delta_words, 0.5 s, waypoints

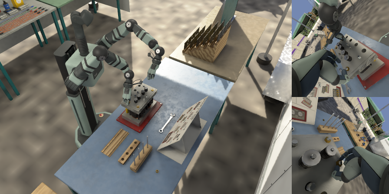R -138 1232 1079, 0 100 0, -21 0 -98, 11, tips 14 23 90, 15 56 92, 5 36 60, -8 33 53. L 23 1147 1240, 0 100 0, 50 0 86, 15, tips 14 -20 91, 14 -58 91, 5 -37 63, -8 -34 55. Base. Camera 1428, -1 74 68, 100 1 0

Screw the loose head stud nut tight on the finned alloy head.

R near 1 tipaway 1 ccw 62 close 1t500500500i500499500m500500502r500500501 L right 1 down 1 near 2 tipaway 0 open 1t499500499i500500501m500500500r500500499 B500499500
